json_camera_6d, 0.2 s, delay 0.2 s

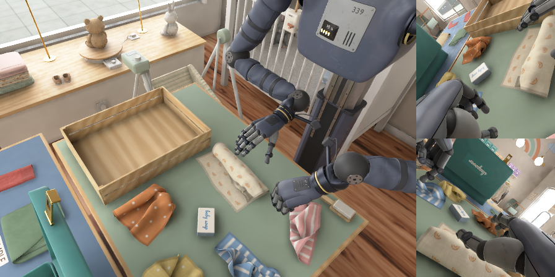R 153 47 952, -40 80 44, -70 5 -72, 57, tips 70 55 108, 25 127 112, 4 126 121, -14 109 120, -32 98 105. L 210 183 799, -3 69 73, 100 6 -1, 13, tips 15 -27 124, 15 -67 125, 6 -43 74, -10 -40 66, -21 -39 59. Base. Camera 1604, 3 -69 -72
{"right": {"position": [0.153, 0.047, 0.952], "rotation": [0.595, 0.595, -0.540, -0.697, 0.048, -0.716], "gripper": 0.057, "thumb": [0.070, 0.055, 0.108], "index": [0.025, 0.127, 0.112], "middle": [0.004, 0.126, 0.121], "ring": [-0.014, 0.109, 0.120], "little": [-0.032, 0.098, 0.105]}, "left": {"position": [0.210, 0.183, 0.799], "rotation": [0.054, -0.723, 0.688, 0.998, 0.060, -0.015], "gripper": 0.013, "thumb": [0.015, -0.027, 0.124], "index": [0.015, -0.067, 0.125], "middle": [0.006, -0.043, 0.074], "ring": [-0.010, -0.040, 0.066], "little": [-0.021, -0.039, 0.059]}, "base": [0.000, 0.000, 0.000]}

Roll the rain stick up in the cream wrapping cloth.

{"right": {"position": [0.153, 0.047, 0.952], "rotation": [0.595, 0.595, -0.540, -0.697, 0.048, -0.716], "gripper": 0.030, "thumb": [0.057, 0.104, 0.074], "index": [0.027, 0.144, 0.097], "middle": [0.005, 0.153, 0.102], "ring": [-0.018, 0.144, 0.098], "little": [-0.040, 0.122, 0.087]}, "left": {"position": [0.210, 0.182, 0.799], "rotation": [0.054, -0.724, 0.688, 0.998, 0.060, -0.015], "gripper": 0.013, "thumb": [0.015, -0.027, 0.124], "index": [0.015, -0.066, 0.125], "middle": [0.006, -0.043, 0.074], "ring": [-0.010, -0.040, 0.066], "little": [-0.022, -0.040, 0.059]}, "base": [0.000, 0.000, 0.000]}
